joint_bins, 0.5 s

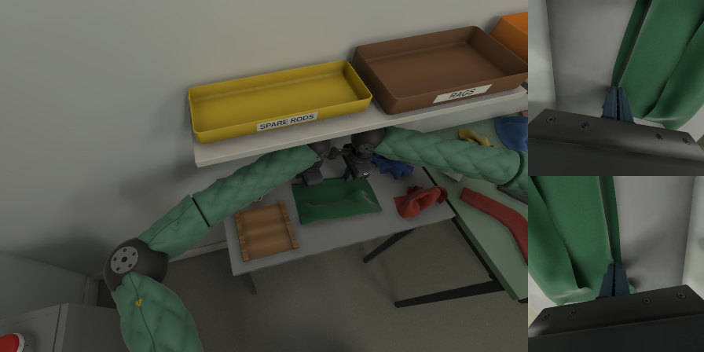R joints 86 40 -86 101 86 -91 -31, 795 -146 13, 0 0 -100, 100 3 0, 2. L joints 88 27 -90 95 87 -89 -20, 801 4 13, 1 0 -100, -100 -3 -1, 2. Torso joints 459. Base. Camera 417 211 748, 52 -9 -85, -21 -98 -3

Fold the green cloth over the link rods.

132 131 127 135 125 131 132 0 130 130 128 135 125 128 133 3 129 128 128 128
